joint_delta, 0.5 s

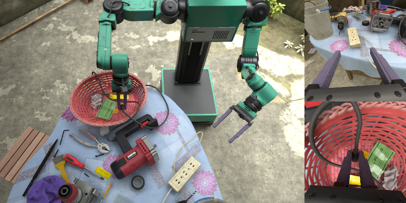R joints 61 95 -65 97 -92 66 -5, 439 -421 40, 34 -6 -94, 14 -98 11, 15. L joints 27 3 -15 104 44 -67 153, 602 -3 109, 57 -73 -37, -79 -62 0, 72. Torso joints 580. Camera 950 -294 936, -51 1 -86, 2 100 0

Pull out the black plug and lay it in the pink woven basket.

R499499500503493501505515
